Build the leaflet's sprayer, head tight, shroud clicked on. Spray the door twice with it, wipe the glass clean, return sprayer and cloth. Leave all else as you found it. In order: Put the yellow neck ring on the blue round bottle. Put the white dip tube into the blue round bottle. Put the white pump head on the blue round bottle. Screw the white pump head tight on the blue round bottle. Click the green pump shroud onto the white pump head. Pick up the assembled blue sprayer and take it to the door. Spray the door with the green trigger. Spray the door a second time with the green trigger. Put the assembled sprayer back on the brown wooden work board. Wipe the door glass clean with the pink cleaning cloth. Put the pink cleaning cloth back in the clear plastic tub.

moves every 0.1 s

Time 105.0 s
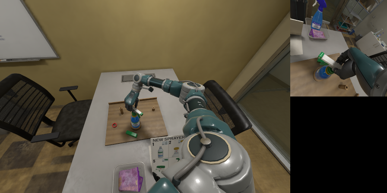C547 R480652355503600497440500420013t516531624i521559625m504559625r487559621l473556609e553588329 E461547

hold
hold
hold
R500501498
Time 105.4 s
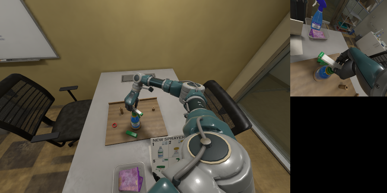C547 R480652355503600497440500420013t517531624i522559626m504559625r487559621l473555609e553588329 E461547

R501503497500502500500e501498501
R501505497500510500500
R501506496500519499500
R501507496499529499500
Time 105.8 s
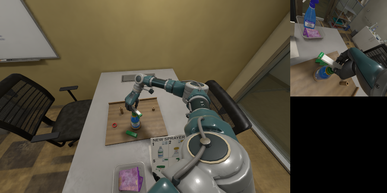C547 R480652355502600497430500429013t516531624i522559625m504559625r487559621l473555609e556587329 E461547

R501506496499537500500
R500506497500541500500
R500506496500542500500
R499506496499542500500
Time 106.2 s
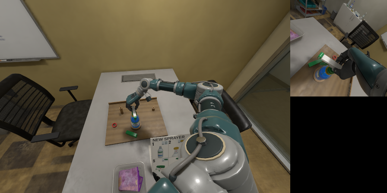C547 R479652355500600497403500474012t516531624i522559625m504559625r487558621l473555609e568584325 E461547

R499506496499541500500
R499506496499538500500
R499506496499536499500t501533486i498480491
R500507496499534499500
